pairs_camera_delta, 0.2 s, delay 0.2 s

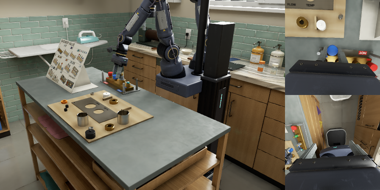R 57 -482 1730, -1 92 38, 76 -24 60, 110. L -163 -119 1467, -25 95 20, -60 -31 74, 34. Base. Camera 563, 1 -92 -38

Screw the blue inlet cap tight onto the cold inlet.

R: position x=+1 y=+0 z=+0 rotation rx=-0.1 ry=+0.0 rz=+0.1 | L: position x=+75 y=+8 z=+23 rotation rx=+0.2 ry=+0.1 rz=-0.3 grip=-10 | base forward=+0 left=+0 turn_left=+0.0
